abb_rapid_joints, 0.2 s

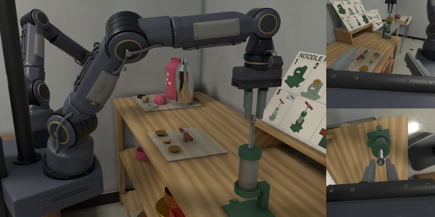R joints 63 23 41 56 147 -95 83, 387 -582 294, 1 0 -100, -91 41 -1, 22. L joints 41 23 15 97 51 91 51, 428 214 286, 7 -99 -13, -100 -6 -5, 110. Torso joints 463. Base. Camera -262 -1044 546, 59 75 -30, 79 -61 0
T_ROB_R: MoveAbsJ [62.8,22.7,40.8,56.1,147.3,-95.3,82.6], vmax, fine, tool0;
T_ROB_R: g_MoveTo 21.6;
T_ROB_L: MoveAbsJ [40.5,23.3,15.3,97.5,50.6,91.0,50.6], vmax, fine, tool0;
T_ROB_L: g_MoveTo 110.0;
Set_torso [463.4];
Set_base [0.0,0.0,0.0];

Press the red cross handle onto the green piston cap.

T_ROB_R: MoveAbsJ [62.8,22.7,40.8,56.1,147.3,-95.2,82.7], vmax, fine, tool0;
Set_base [0.0,-0.1,0.0];
